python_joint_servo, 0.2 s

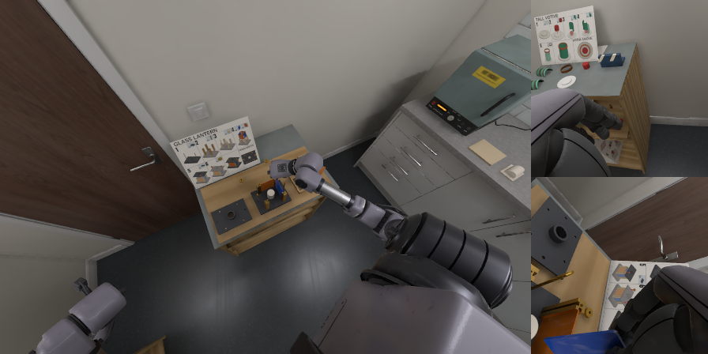R joints -14 32 116 37 -54 -46, 442 -371 1093, 35 -27 -90, 64 77 2, 0, tips 14 40 124, 21 52 125, 5 52 125, -12 43 56, -28 40 51. L joints 11 19 113 161 112 -82, 479 359 1159, 34 0 -94, 20 -98 7, 96, tips 15 12 123, 26 -105 124, 5 -106 125, -16 -106 122, -40 -102 103. Torso joints 728. Base. Camera 204 -47 1822, 32 -34 -88, -73 -69 0
right.servo_j([-0.246, 0.558, 2.030, 0.650, -0.939, -0.810])
right.gripper.move(0.000)
right.move_thumb(0.014, 0.040, 0.124)
right.move_index(0.021, 0.052, 0.125)
right.move_middle(0.005, 0.052, 0.125)
right.move_ring(-0.012, 0.043, 0.056)
right.move_little(-0.028, 0.040, 0.051)
left.servo_j([0.190, 0.328, 1.977, 2.811, 1.955, -1.439])
left.gripper.move(0.096)
left.move_thumb(0.015, 0.012, 0.123)
left.move_index(0.026, -0.105, 0.124)
left.move_middle(0.005, -0.106, 0.125)
left.move_ring(-0.016, -0.106, 0.122)
left.move_little(-0.040, -0.102, 0.103)
torso.move(0.728)
base.move(0.000, 0.000, 0.000)

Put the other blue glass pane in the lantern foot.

right.servo_j([-0.207, 0.495, 2.087, 0.814, -1.089, -1.084])
right.move_thumb(0.018, 0.061, 0.115)
right.move_index(0.020, 0.041, 0.120)
right.move_middle(0.005, 0.041, 0.119)
right.move_ring(-0.012, 0.042, 0.056)
right.move_little(-0.027, 0.040, 0.051)
left.servo_j([0.190, 0.328, 1.977, 2.812, 1.954, -1.438])
